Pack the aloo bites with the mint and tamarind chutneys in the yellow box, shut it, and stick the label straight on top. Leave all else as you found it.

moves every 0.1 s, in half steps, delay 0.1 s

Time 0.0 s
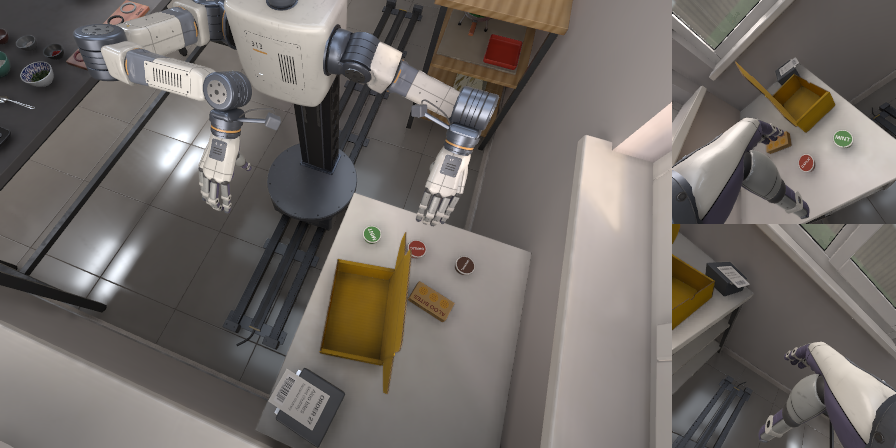C566 R437676352500600500465500406096t515488623i521606624m504606625r487607622l472604602e370634411 L550680348500600500535500594096t515512623i521394624m504394625r487393622l472396602e589689420

hold
R500498500 L500498500
R500492500e500492500 L500492500e500492500
R500482500e500482500 L500482500e500482500
R500472500e500472500 L500472500e500472500
R500466500e500464500 L500466500e500466500
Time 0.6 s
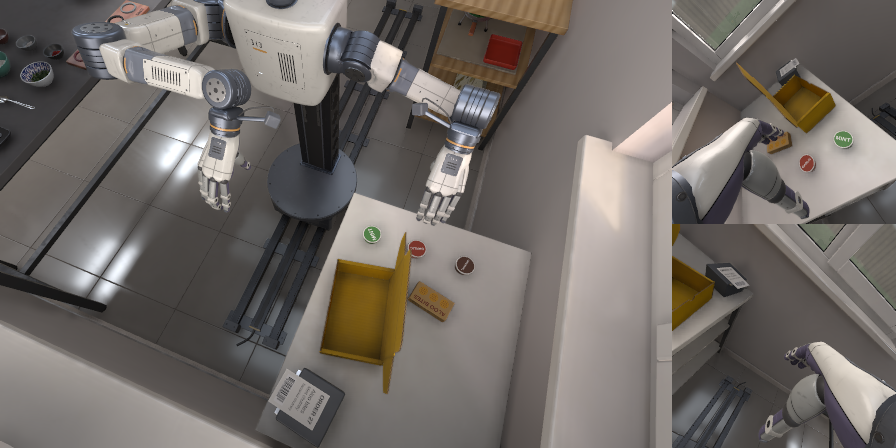C566 R437674352500600500465500406096t515488623i521606624m504606625r487607622l472604602e370632411 L550678348500600500535500594096t515512623i521394624m504394625r487393622l472396602e589687420

R500458500e500458500 L500458500e500458500
R500452500e500454500 L500450500e501452498
R500446500e502452501 L500446500e501448496
R500452500e502454501 L500452500e501454498
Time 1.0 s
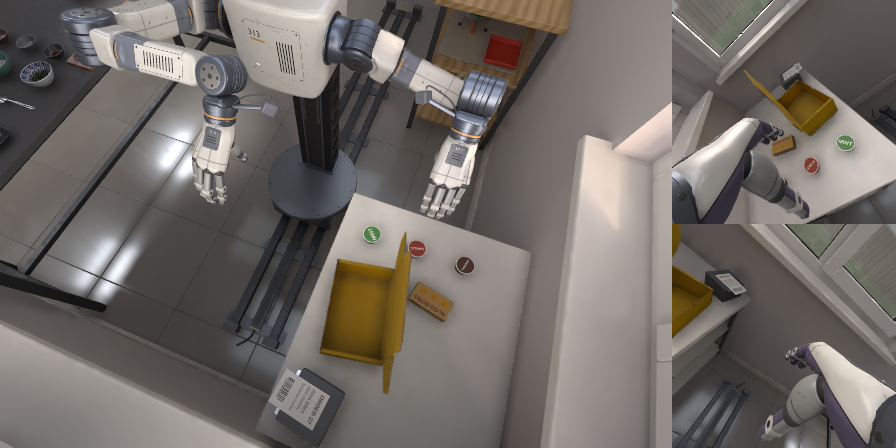C566 R436666352500600500465500406096t515488623i521606624m504606625r487607622l472604602e370624411 L550670348500600500535500594096t515512623i521394624m504394625r487393622l472396602e589679420

R500458500e500458500 L500458500e500460500
R500460500e500460500 L500460500e499460502
R500458500e500458500 L500458500e500458500
R500460500e500460500 L500460500e500460500
